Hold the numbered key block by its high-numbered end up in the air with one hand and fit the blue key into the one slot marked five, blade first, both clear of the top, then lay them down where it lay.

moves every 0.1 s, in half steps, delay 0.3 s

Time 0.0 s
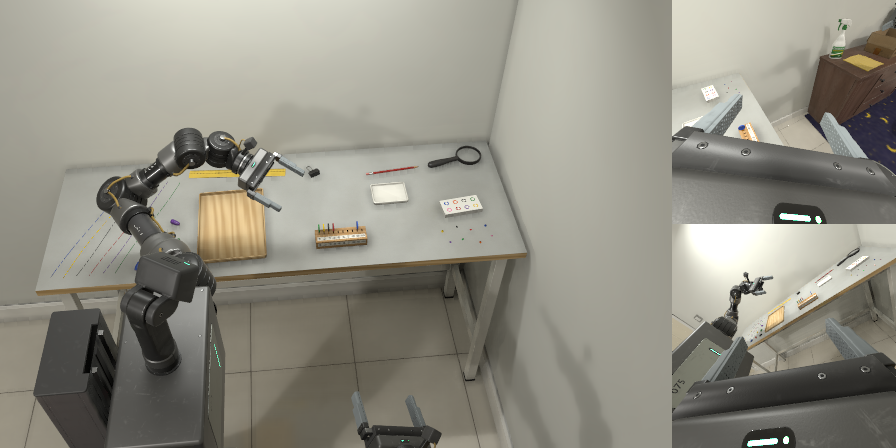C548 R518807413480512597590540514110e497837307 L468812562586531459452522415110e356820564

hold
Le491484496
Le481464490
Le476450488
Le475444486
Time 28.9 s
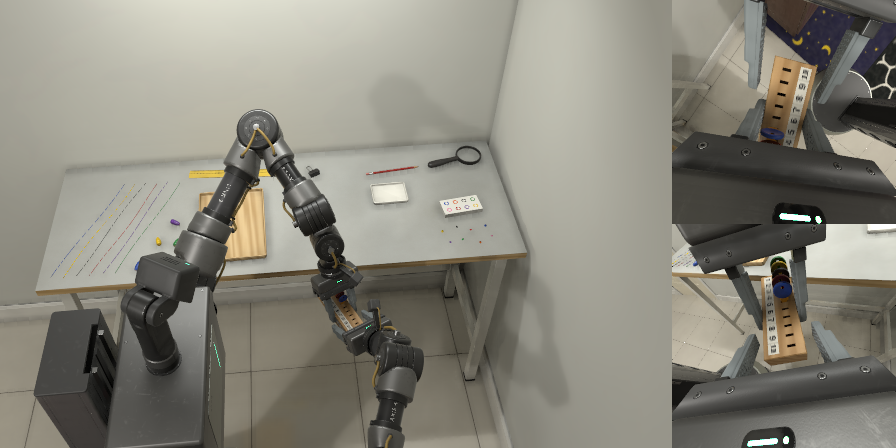C548 R503854489458553574587500550076e513825379 L500855495517593469413500451049e452762560

hold
R502490495
R507470487
R509450478
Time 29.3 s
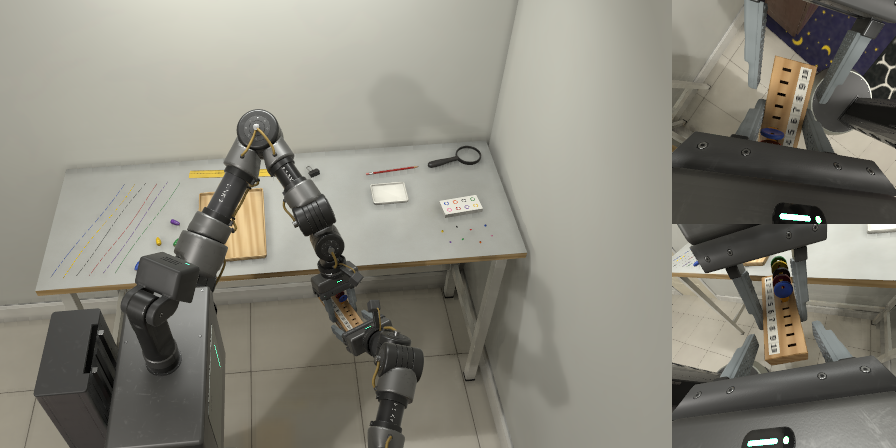C548 R503854489458553574587500550076e513825379 L500855495518593469413500451049e452762560

R504438469
R493440461 L500498509500496500500
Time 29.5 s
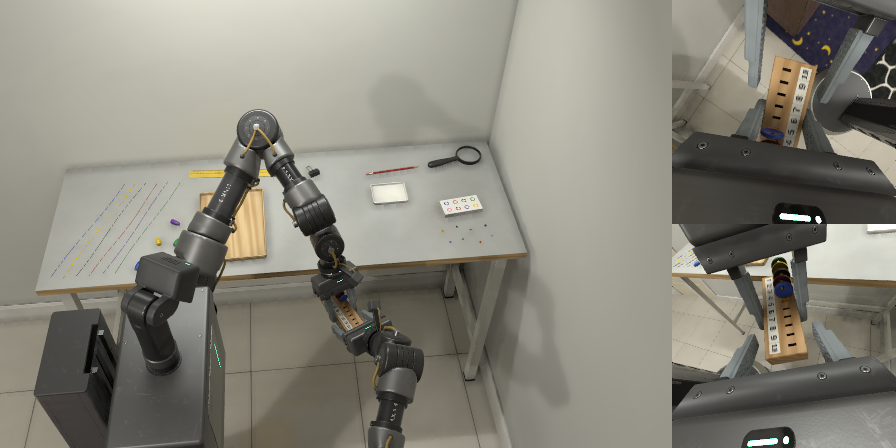C548 R503853489458553574587500550076e513825379 L500855495518593469413500451049e452762560

R481448456 L502500530500488500500
R473458453 L503502553502478499500
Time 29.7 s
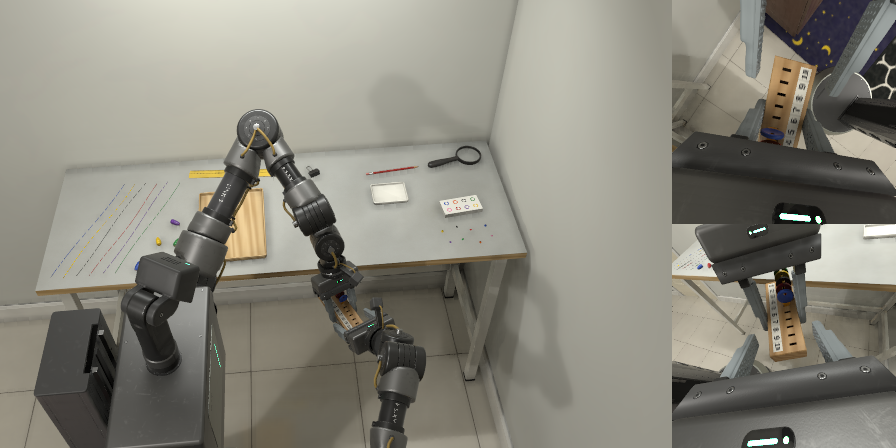C548 R505847486458553574587500549076e514822377 L500855495518593469413500451049e452762560

R469468453 L503504571502472499500
R468474456 L503504584500468500500
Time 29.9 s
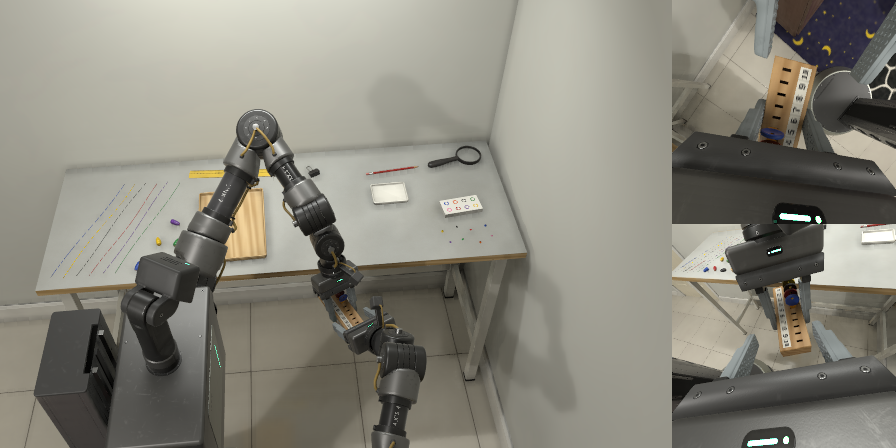C548 R503840481459553574587499549076e516818372 L500855497519593469415500448049e450763561

R471476461 L504506595500464500500
R478482471 L505508601501460502500
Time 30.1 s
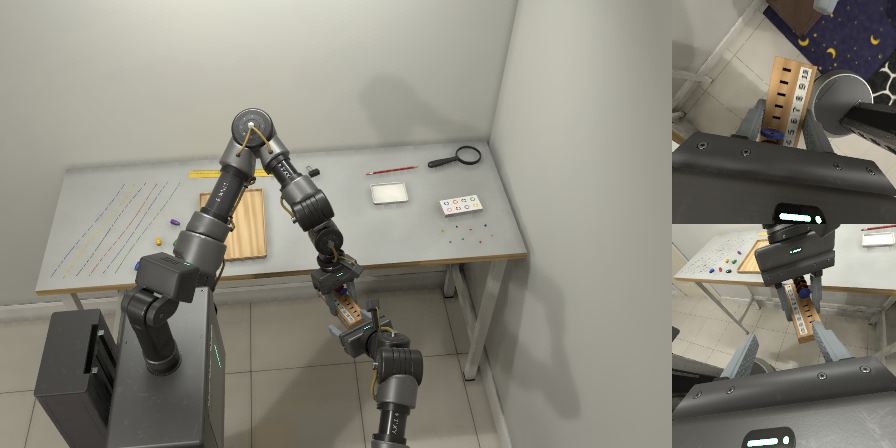C548 R501837478459553574587499549076e516818369 L501855502521593471419500442049e448764563

L504508604503460501500e446540535
R497498495 L506506603503460501500e448542534
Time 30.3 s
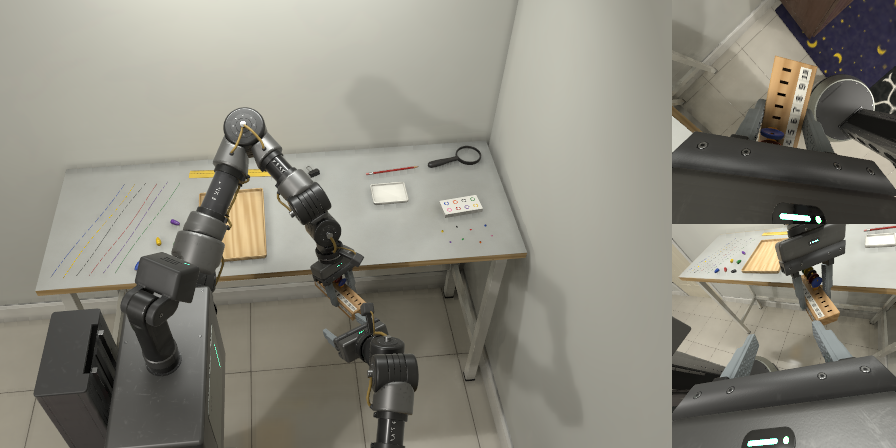C548 R498835473459553574587499549076e516818365 L501856511524593473426500433049e443767567

L506506603502460499500
L505506601502460499500
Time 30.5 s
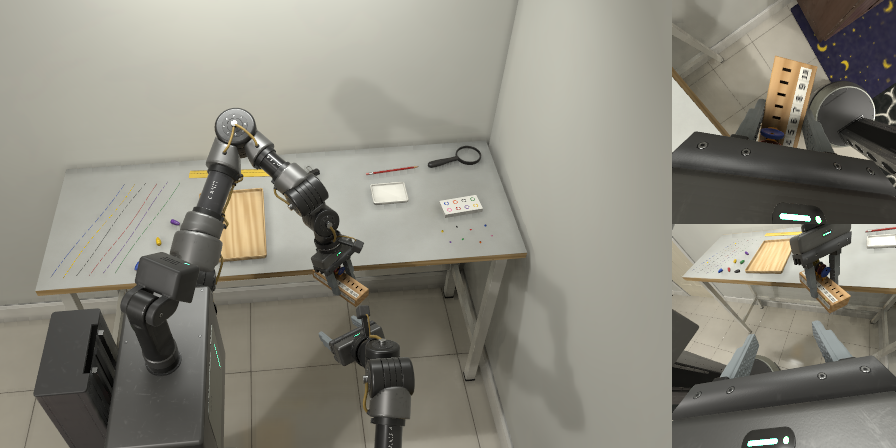C548 R496833470459553574587499549076e516818362 L501857524528593478439500421049e434773573

L503506597503460501500
L503506593501464502500
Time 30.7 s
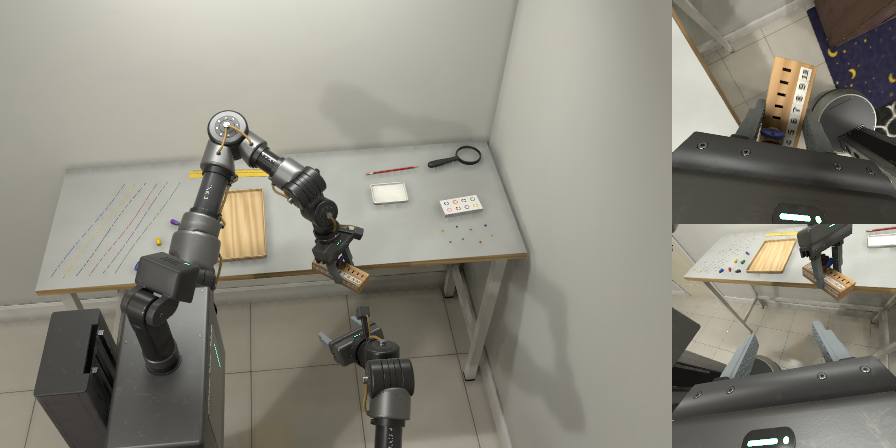C548 R496833470458553574587500549076e516818362 L502858534531593482450500413049e428777576

L505504588503466501500
L503504584502468499500
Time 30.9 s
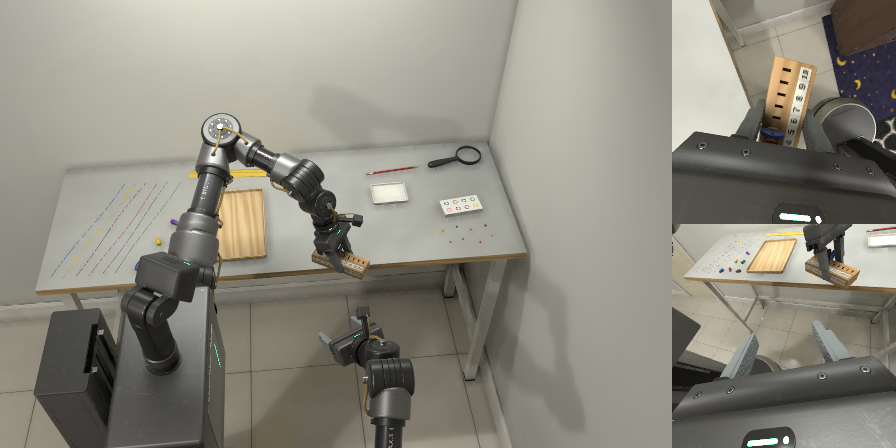C548 R496833470458553574587500549076e516818362 L502859544533593486462500407049e424781578

L502502578502468499500
L502504573500470500500
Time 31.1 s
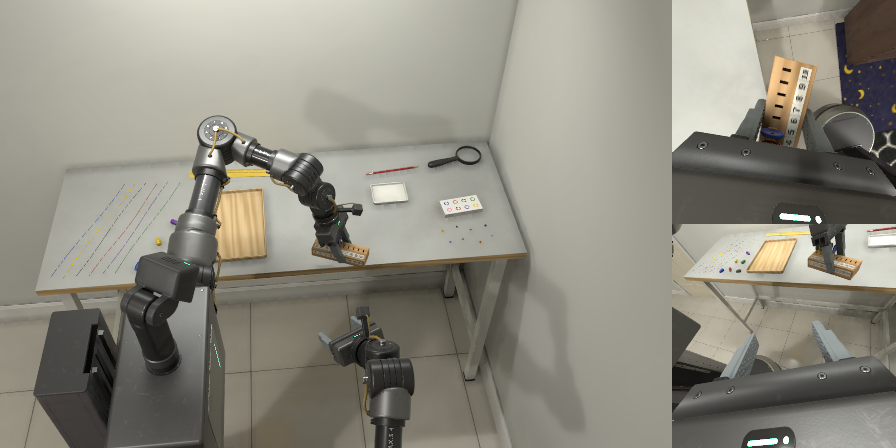C548 R496833470458553574587500550076e516818362 L503859553534593490474499404049e422784579

L504506568503474501500
L503512562503476501500
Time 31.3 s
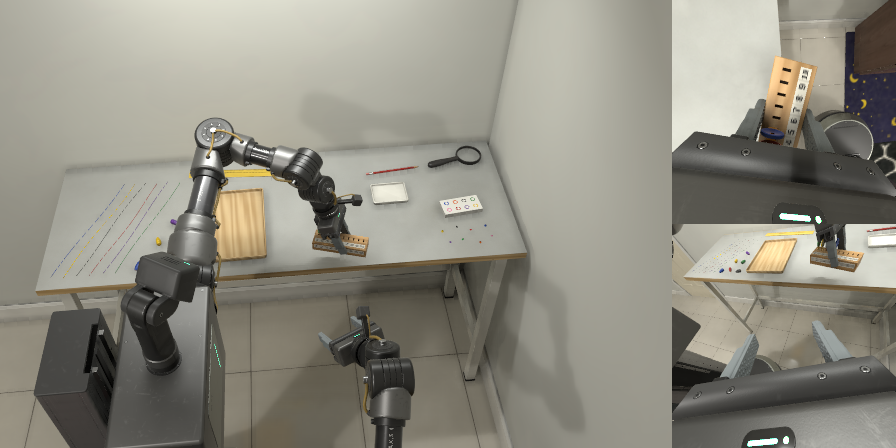C548 R496833470458553574587500550076e516818362 L503860559535593493482500402049e421785580

L502520555503478501500
L502530546500482500500e498524505
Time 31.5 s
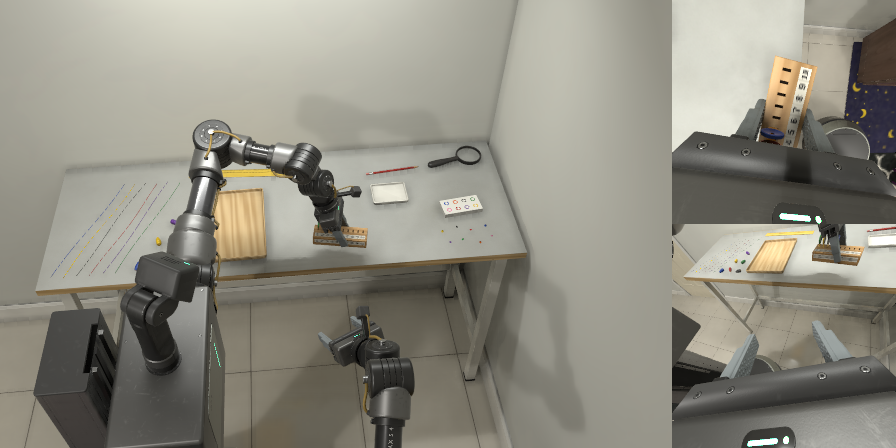C548 R496833470458553574587500550076e516818362 L503861568536593497494500400049e419788580

L501538536500486500500
L500540522500490500500
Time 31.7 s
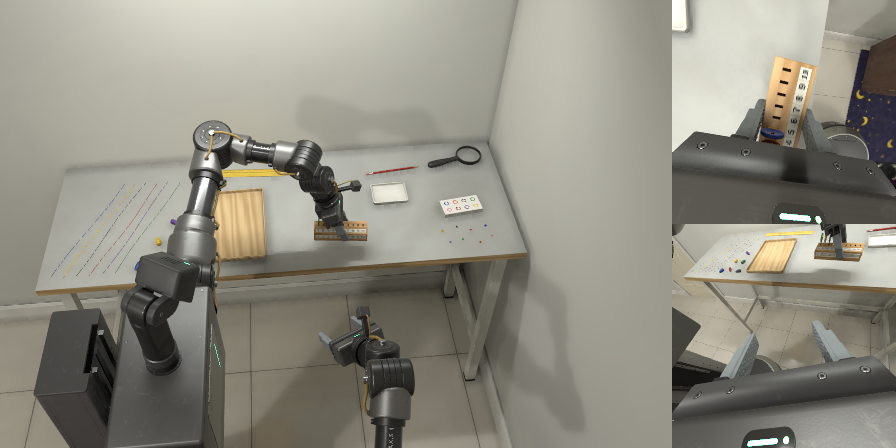C548 R496833470458553574587500550076e516818362 L503863574535594501502500400049e419789581

L499538512
L498534505502498499500
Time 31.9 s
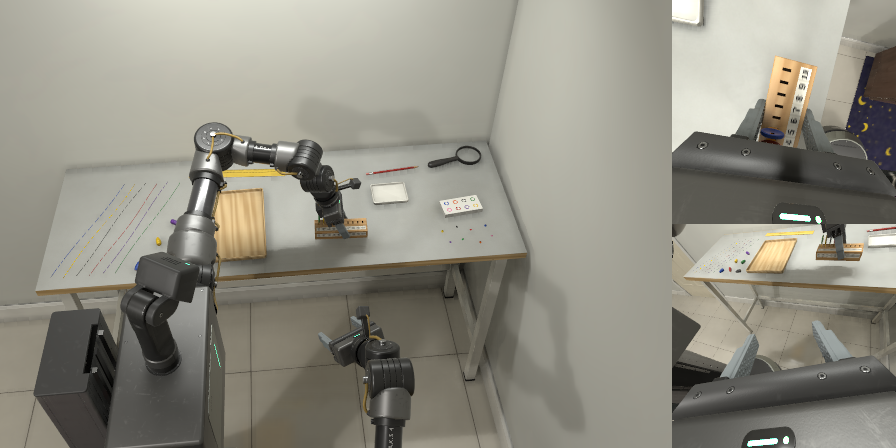C548 R496833470458553574587500549076e516818362 L504867578535594502507500400049e419791581

L498530501
L499524498
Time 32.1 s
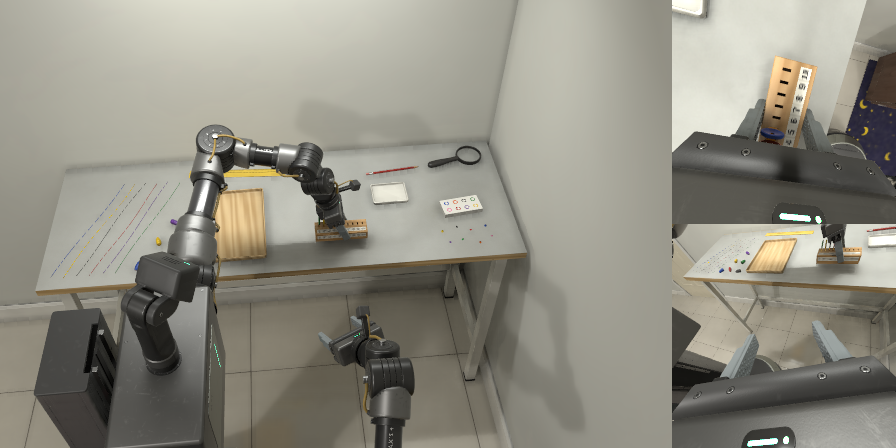C548 R496833471458553574587500550076e516818362 L504871579535594503509500400049e420793581

L499520498
L499512498
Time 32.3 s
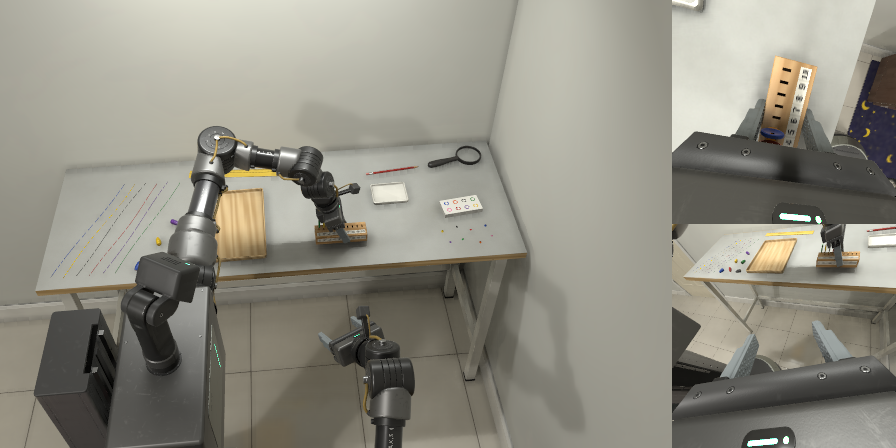C548 R496833470458553574587500550076e516818362 L503874580535593504509500400049e420793582

L499504498
L499500498
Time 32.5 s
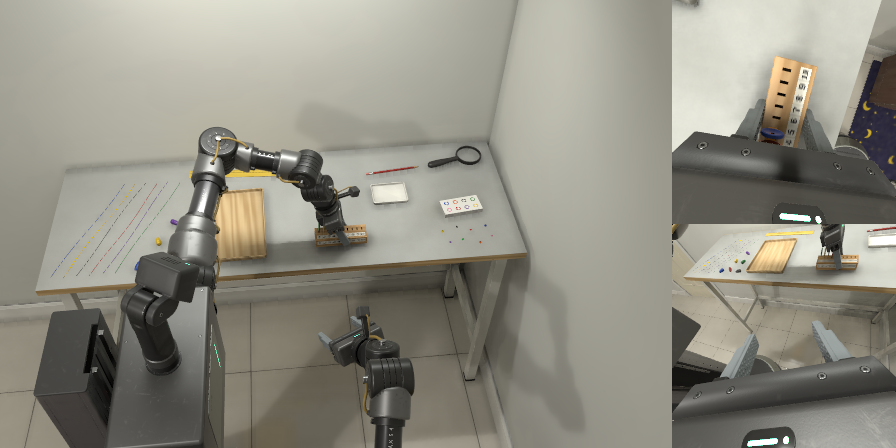C548 R496833470458553574587500550076e516818362 L504877580536593504509500400049e420795582

hold
hold
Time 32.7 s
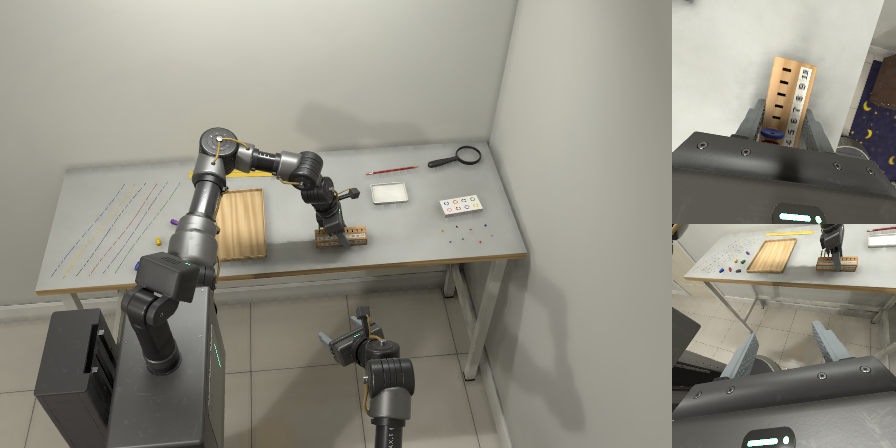C548 R496833470458553574587500550076e516818362 L504878580536593504509500400049e420795582

L500500500501500502526
hold
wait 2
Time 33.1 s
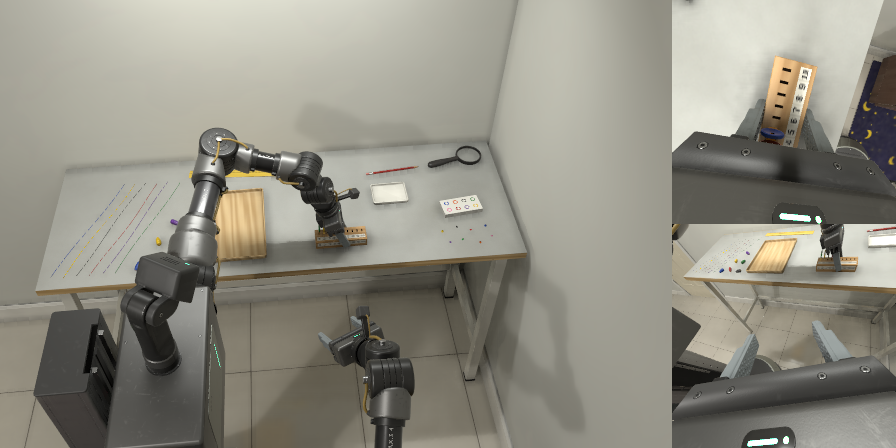C548 R496833470458553574587500550076e516818362 L504878579536593504509500400049e420795582

hold
hold
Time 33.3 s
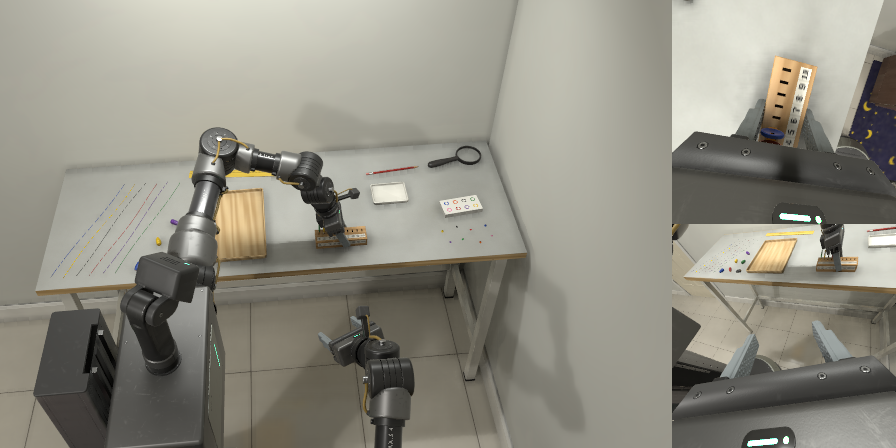C548 R496833470458553574587500550076e516818362 L504878579536593504509501400055e420795582

hold
hold
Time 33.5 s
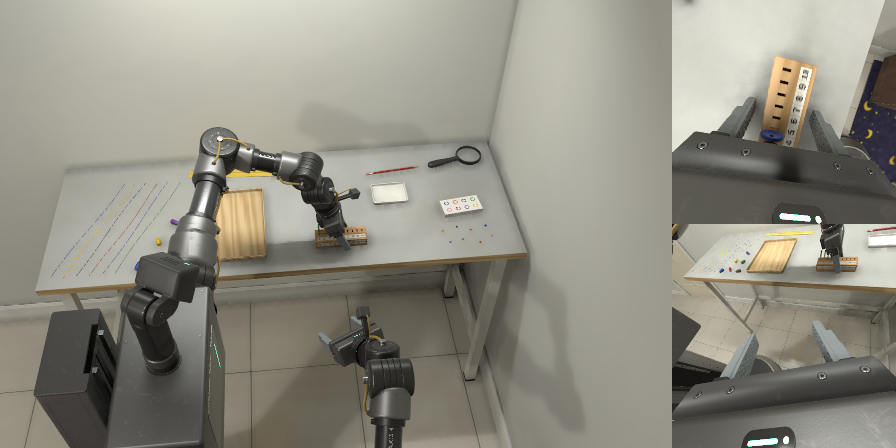C548 R496833470458553574587500550076e516818362 L504878580535593504509501400075e421794582

L495488498
L487470497
L483452498
L478440498
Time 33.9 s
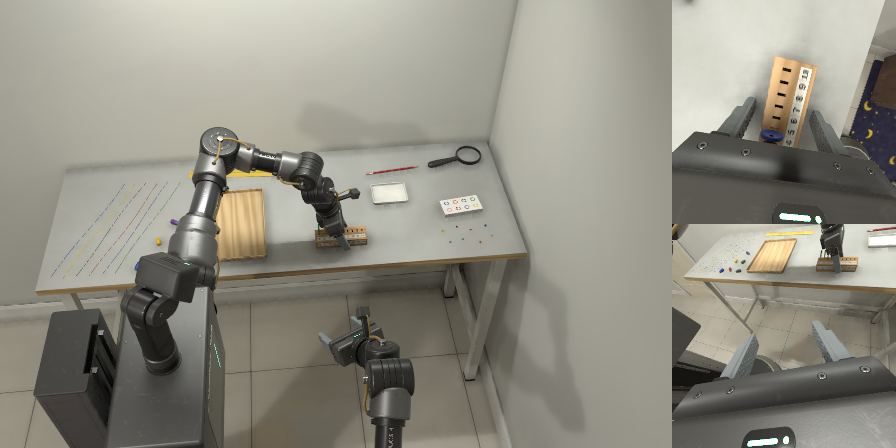C548 R496833470458553574587500550076e516818362 L504878580535593504509501400075e421794582

L480432497
L483434498
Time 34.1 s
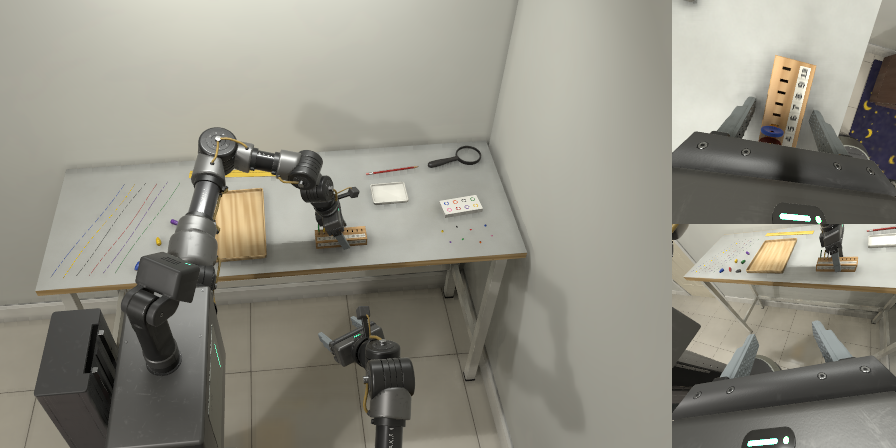C548 R496833470458553574587500550076e516818362 L502874579535593504509501400075e417795582

L486436498e487478497
L487440497e488464495
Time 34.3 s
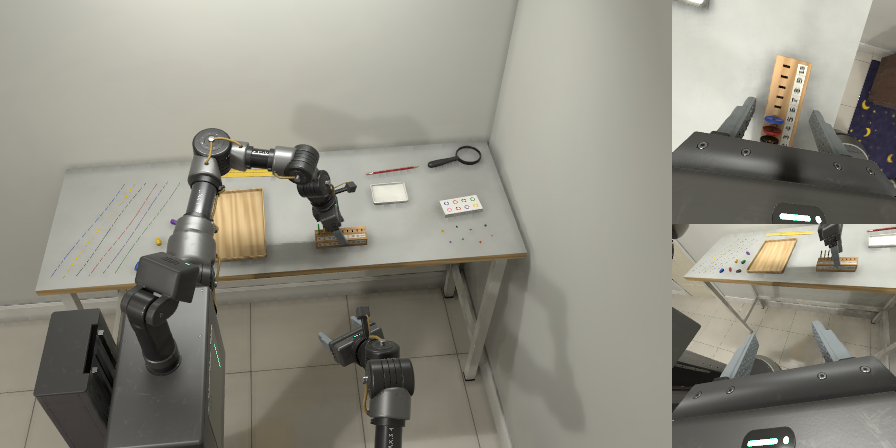C548 R496833470458553574587500550076e516818362 L500869579536593504509501400075e416796582

L490442498e486448491
L490450498498500501500e487446489
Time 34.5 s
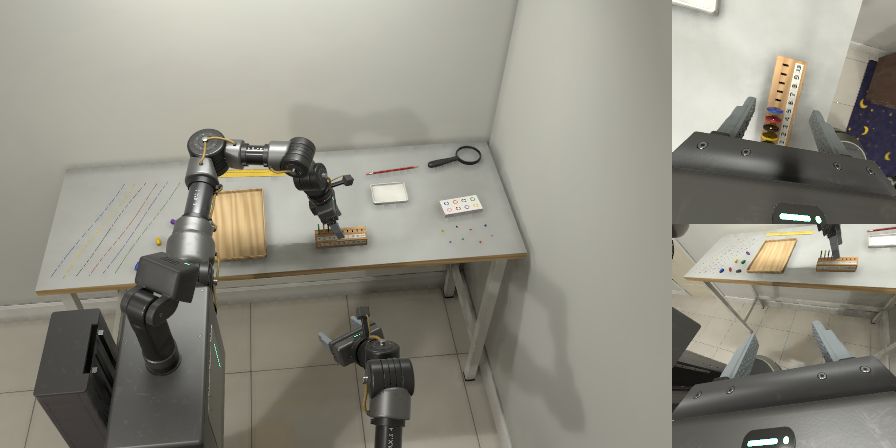C548 R496833470458553574587500550076e516818362 L498861579536593504509501400075e413795582

L493462499e488458490
hold
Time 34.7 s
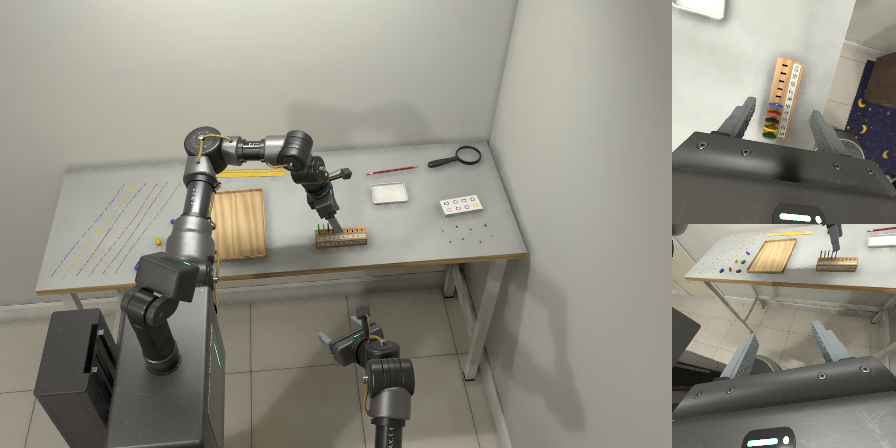C548 R496833470458553574587500550076e516818362 L497855579536593504509501400075e412790581

hold
L500500500
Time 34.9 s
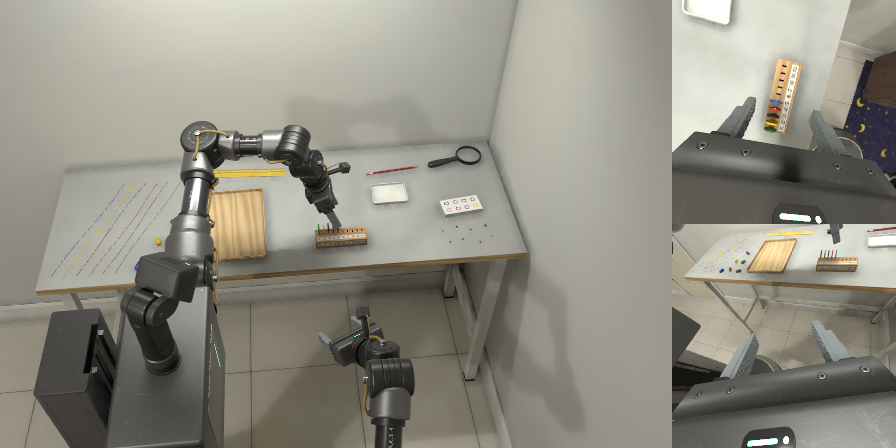C548 R496833470458553574587500550076e516818362 L496851579536593504509500400075e412787581

hold
hold
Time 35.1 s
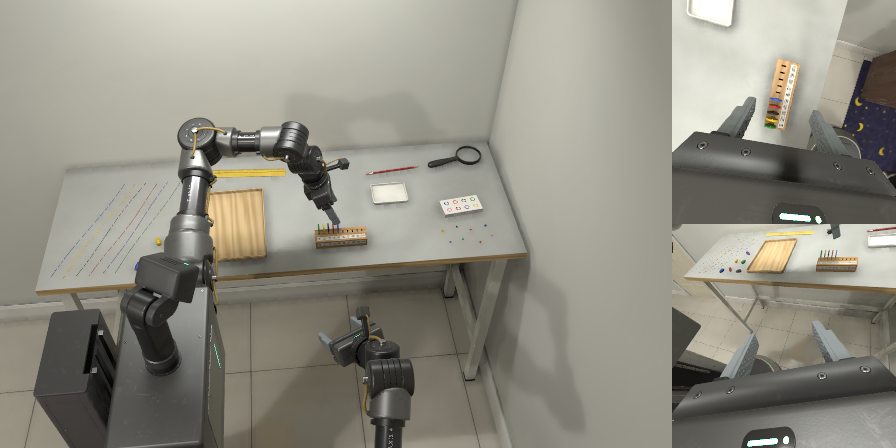C548 R496833470458553574587500550076e516818362 L496849579536593503509500400075e411785580

hold
hold
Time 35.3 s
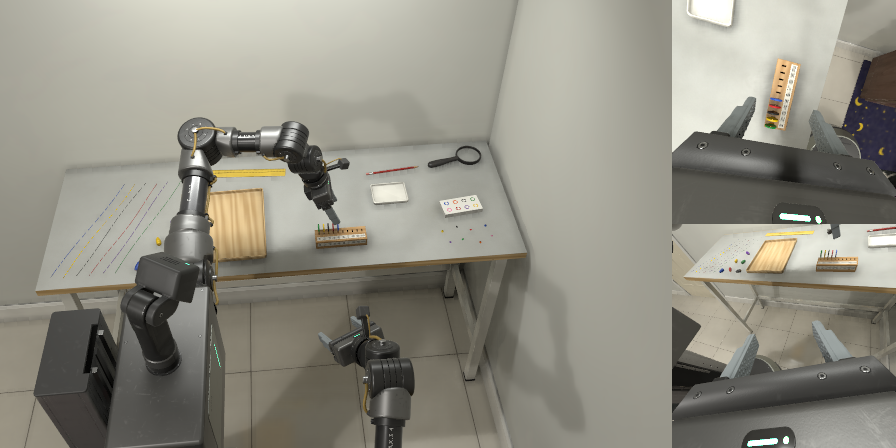C548 R496833470458553574587500550076e516818362 L496849579535593503509500400075e411785580

hold
L500500500
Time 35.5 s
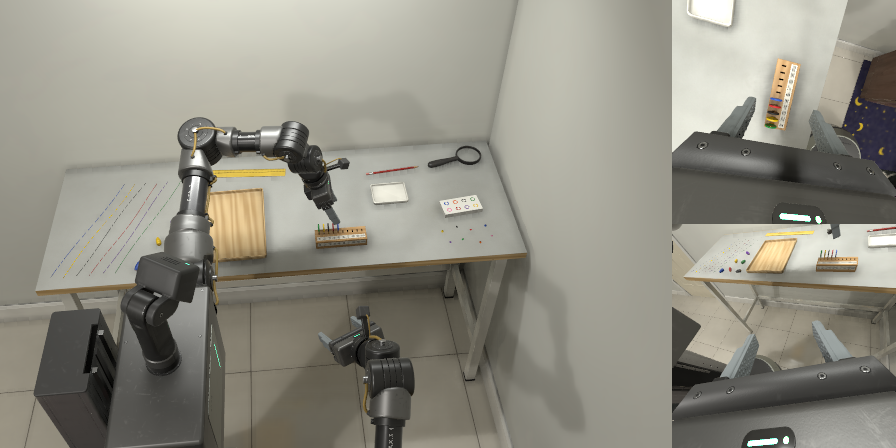C548 R496833470458553574587500550076e516818362 L496849579535593503509500400075e411785580

hold
hold
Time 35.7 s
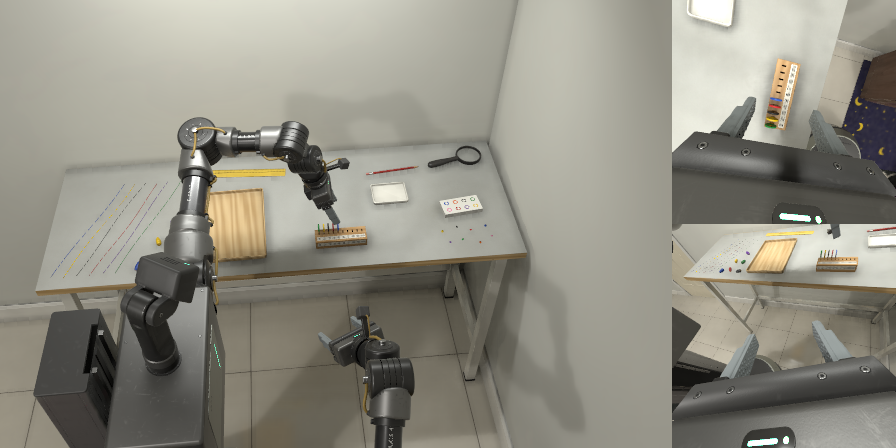C548 R496833470458553574587500550076e516818362 L496849579535593503509500400075e411785580

hold
hold
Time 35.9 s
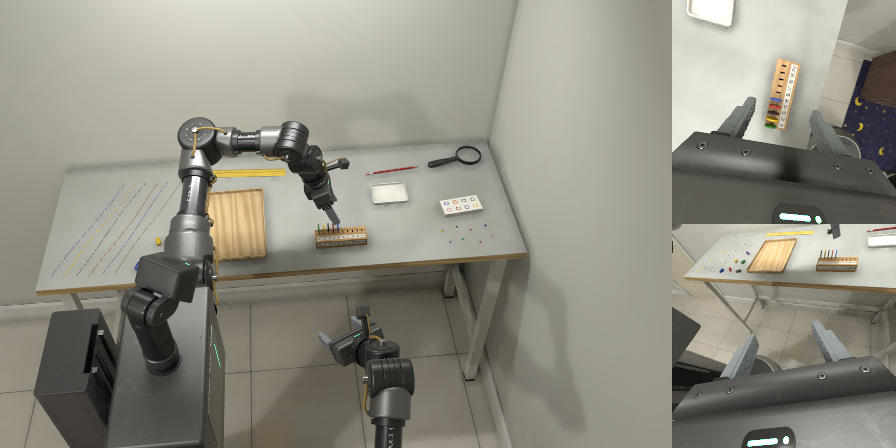C548 R496833470458553574587500550076e516818362 L496849579535593503509500400075e411785580

done
